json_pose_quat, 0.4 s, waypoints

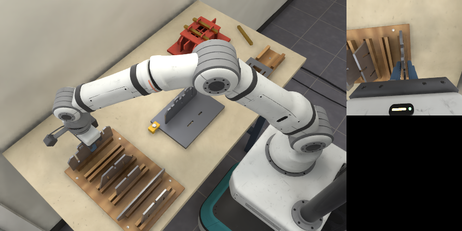R 550 422 69, 0 0 -100, 100 -1 0, 17. Camera 71 586 928, 35 -41 -85, -76 -64 0
{"arm": {"position": [0.550, 0.422, 0.069], "rotation": [0.001, 0.712, 0.702, 0.000], "gripper": 0.017}}

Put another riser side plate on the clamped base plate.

{"arm": {"rotation": [0.000, 0.712, 0.702, 0.000], "gripper": 0.000}}
